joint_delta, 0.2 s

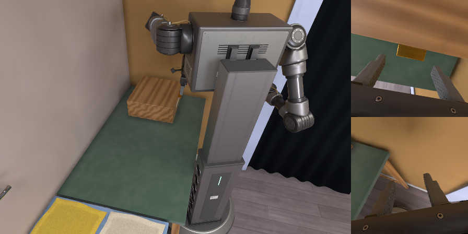R joints -33 14 -3 133 -13 -54 16, 341 -249 188, 68 13 -72, 20 -98 2, 50. L joints 83 6 -123 103 -64 -16 -104, 414 104 174, 3 9 -100, 94 -35 0, 82. Torso joints 941. Base. Camera -757 387 969, 74 -16 -65, -16 -99 6

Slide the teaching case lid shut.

R500500500500500500501500 L528489521541471518548500
